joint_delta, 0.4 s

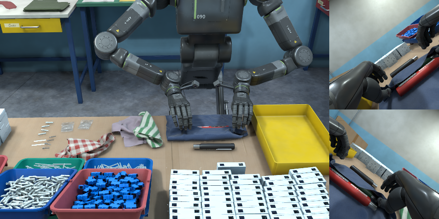R joints 53 46 -101 110 -38 -62 111, 476 -126 44, 60 14 -79, 78 14 62, 23, tips 15 28 124, 21 66 125, 4 66 125, -13 67 121, -28 68 109. L joints 27 34 -70 108 -41 -55 87, 472 61 42, 61 -14 -78, -77 13 -62, 24, tips 15 -27 125, 21 -66 125, 4 -66 125, -12 -67 121, -28 -69 109. Torso joints 296. Base. Camera 1562 -225 808, -85 1 -53, 2 100 -1

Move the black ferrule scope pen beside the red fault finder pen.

R484521498531483485497501t500500500i500501500m500500500r500500500l500500500 L475519500530481495507500t500500500i500500500m500500500r500501500l500500500 B500500500
